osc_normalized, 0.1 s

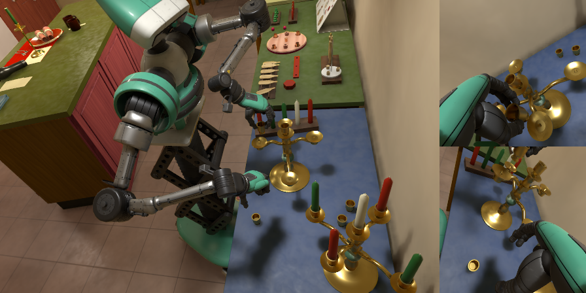R 322 -311 207, 0 0 -100, 49 87 0, 70, tips 15 4 125, 24 89 126, 6 89 125, -10 40 66, -21 39 59. L 330 -79 296, 0 2 -100, -98 -20 0, 23, tips 15 -28 124, 24 -65 125, 6 -66 125, -10 -43 56, -22 -42 51. Base. Camera 503 -861 1022, -29 65 -70, 96 20 -22

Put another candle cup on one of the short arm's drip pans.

[0.000, 0.000, 0.000, 0.000, 0.000, 0.000, -0.45, 0.000, 0.000, 0.000, 0.000, 0.000, 0.000, 0.000, 0.000, 0.000, 0.000, 0.000, 0.000, 0.000, 0.000, 0.000, -0.008, -0.006, -0.007, -0.003, 0.002, -0.003, 0.82, 0.000, 0.000, 0.000, 0.000, 0.000, 0.000, 0.000, 0.000, 0.000, 0.000, 0.000, 0.000, 0.000, 0.000, 0.000, 0.000, 0.000, 0.000]
